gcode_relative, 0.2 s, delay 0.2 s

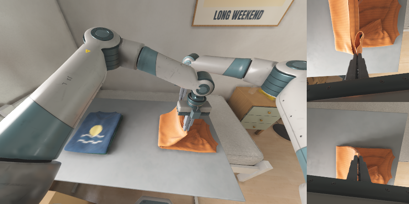R 709 -137 223, 7 1 -100, -9 -100 -2, 4. L 469 -135 223, 0 0 -100, 8 -100 0, 3. Base. Camera 142 1 666, 76 8 -65, 9 -100 -1

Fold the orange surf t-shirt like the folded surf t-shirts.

T1 G91 G1 X0.2 Y1.8 Z-0.1 A0.0 B0.0 C0.0 S0.4
T2 G91 G1 X0.2 Y1.8 Z0.1 A0.0 B0.0 C0.0 S0.0
M100 (base) 0.1 1.0 0.0
